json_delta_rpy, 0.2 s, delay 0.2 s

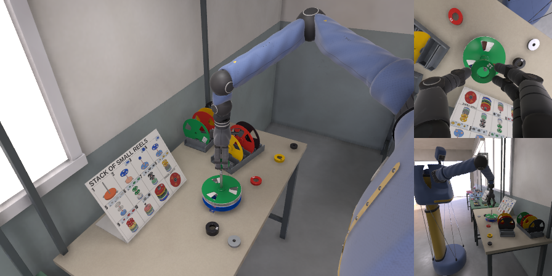R 693 -235 222, -1 1 -100, -41 91 1, 46, tips 0 -36 176, 15 33 178, -15 32 178. Base. Camera 208 611 1040, 45 -68 -58, -85 -52 -4

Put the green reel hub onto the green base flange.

{"arm": {"position": {"x": 0.4, "y": -0.4, "z": -37.8}, "grip": 0.21}}
